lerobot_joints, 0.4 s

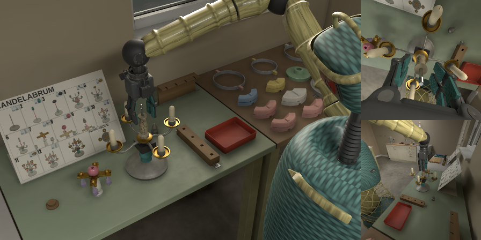R joints 128 17 59 97 -54 -72 76, 714 50 244, -1 -1 -100, -22 -98 1, 56. Torso joints 521. Camera -168 734 1062, 57 -56 -61, -71 -71 -1
{"j1.pos": 128.0, "j2.pos": 17.5, "j3.pos": 59.2, "j4.pos": 96.7, "j5.pos": -54.2, "j6.pos": -72.4, "j7.pos": 75.8, "grip.pos": 50, "t1.pos": 520.6}

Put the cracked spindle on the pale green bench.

{"j1.pos": 126.5, "j2.pos": 17.2, "j3.pos": 57.9, "j4.pos": 97.9, "j5.pos": -55.8, "j6.pos": -69.8, "j7.pos": 76.8, "grip.pos": 50, "t1.pos": 520.4}
